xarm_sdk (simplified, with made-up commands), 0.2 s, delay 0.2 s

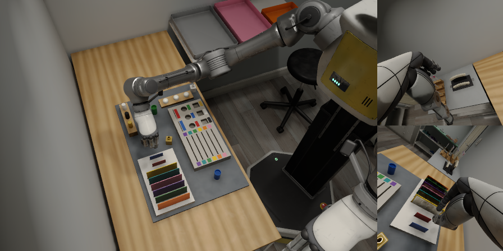R 671 -368 158, 3 9 -100, 31 94 9, 3, tips 16 37 134, 17 65 135, 7 47 80, -11 43 71. L 648 223 557, 0 0 -100, -100 0 0, 104, tips 9 10 133, 25 -112 135, 7 -113 135, -11 -113 131. Base. Camera 920 198 1156, -34 -46 -82, -81 59 0
right.set_servo_cartesian([670.8, -367.8, 158.5, 174.6, 0.0, 161.6])
right.set_gripper_position(21)
right.move_thumb(16.3, 37.1, 134.2)
right.move_index(16.9, 64.8, 135.5)
right.move_middle(6.7, 46.9, 80.4)
right.move_ring(-10.9, 43.3, 71.3)
left.set_servo_cartesian([647.5, 223.0, 556.9, 179.9, 0.1, -90.0])
left.set_gripper_position(850)
left.move_thumb(8.8, 9.9, 133.1)
left.move_index(24.9, -112.5, 134.8)
left.move_middle(6.5, -112.5, 135.3)
left.move_ring(-11.3, -113.2, 131.3)
base.move(0.0, 0.0, 0.0)

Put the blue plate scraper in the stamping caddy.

right.set_servo_cartesian([670.0, -370.0, 102.3, 174.6, -0.2, 162.4])
right.set_gripper_position(25)
right.move_thumb(16.2, 37.2, 134.2)
right.move_index(17.5, 64.4, 135.6)
right.move_middle(6.7, 46.7, 80.0)
right.move_ring(-10.3, 43.3, 71.8)
left.set_servo_cartesian([647.5, 222.7, 556.9, 179.9, 0.0, -90.0])
